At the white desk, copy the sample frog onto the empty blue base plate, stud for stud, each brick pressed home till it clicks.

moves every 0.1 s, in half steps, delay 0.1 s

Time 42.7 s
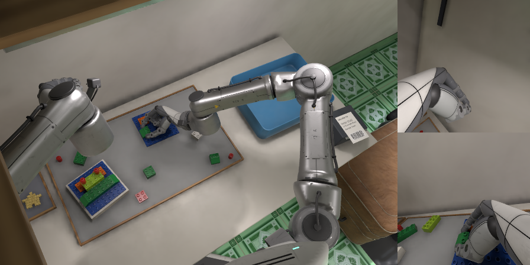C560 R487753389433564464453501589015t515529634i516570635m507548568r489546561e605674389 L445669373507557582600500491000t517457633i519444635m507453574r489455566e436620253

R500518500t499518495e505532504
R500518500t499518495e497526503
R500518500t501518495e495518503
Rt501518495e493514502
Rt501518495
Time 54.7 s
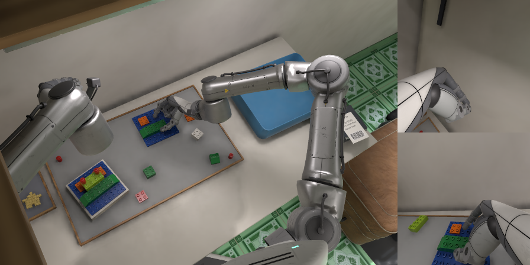C560 R499747396439573467456504590029t513519634i516581635m507547576r489544570e610660385 L445669374507557582600500491000t517457633i519444636m507453574r489455566e436620253

R547470481500536500500e555510491
R549478481502538501500e542514494
R547484481502540501500e530512496
R546490480502540501500e513512500
R544496480502540501500e499510504
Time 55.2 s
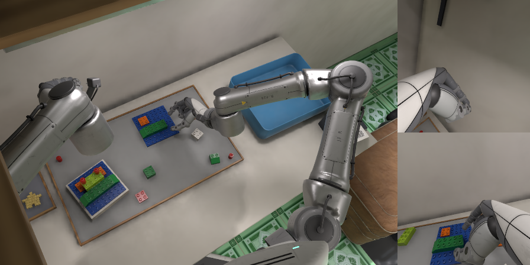C560 R511740393432572488486503599027t514521634i516581635m507547580r489544571e623661382 L445669374507557582600500491000t517457633i519444636m507453574r489455566e436620253

R541496481502540501500
R541498481502540501500
R541502481502540501500
R542504479502540501500
R540506478502540501500
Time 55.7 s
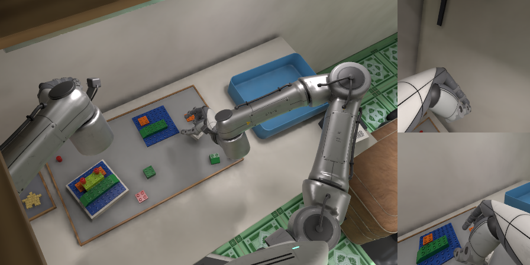C560 R522739390432572514522502598027t514521634i516581635m507547580r489544571e622664383 L445669374507557582600500491000t517457633i519444636m507453574r489455566e436620253

R542510479502540501500
R543514482502540499500e447518516
R543516482502538499500
R539520480500534500500
R532522484500528500500e457516512
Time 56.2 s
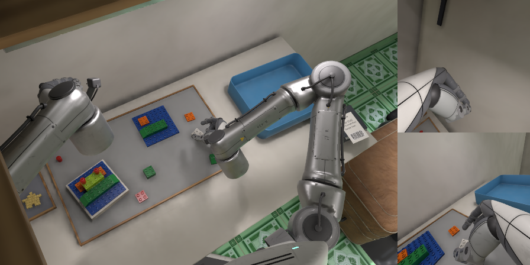C560 R535742386441571540556501583027t514521634i516581635m507547580r489544571e609670387 L445669374507557582600500491000t517457633i519444636m507453574r489455566e436621253

R524522488501520498500e456504508
R512512493502510499500e468500503
R504506495
R501500498500502500500
hold
